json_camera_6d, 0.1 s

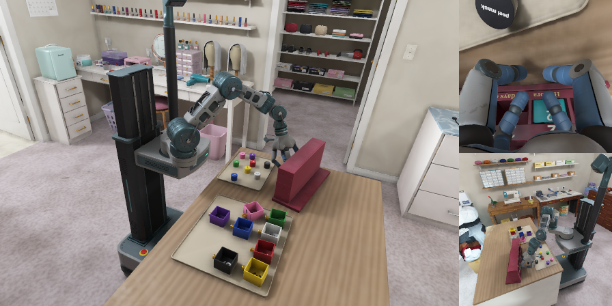R 278 62 1325, 23 94 26, 97 -23 -3, 39, tips 0 -29 157, 28 0 157, 0 28 157, -28 0 157. Base. Camera 744, 5 -87 -50
{"arm": {"position": [0.278, 0.062, 1.325], "rotation": [-0.035, -0.258, 0.966, 0.972, -0.233, -0.027], "gripper": 0.039, "thumb": [0.000, -0.029, 0.157], "index": [0.028, 0.000, 0.157], "middle": [0.000, 0.028, 0.157], "ring": [-0.028, 0.000, 0.157]}, "base": [0.000, 0.000, 0.000]}

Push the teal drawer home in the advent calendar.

{"arm": {"position": [0.281, 0.064, 1.324], "rotation": [-0.034, -0.257, 0.966, 0.972, -0.235, -0.028], "gripper": 0.040, "thumb": [0.000, -0.029, 0.158], "index": [0.029, 0.000, 0.157], "middle": [0.000, 0.029, 0.157], "ring": [-0.030, 0.000, 0.157]}, "base": [0.000, 0.000, 0.000]}
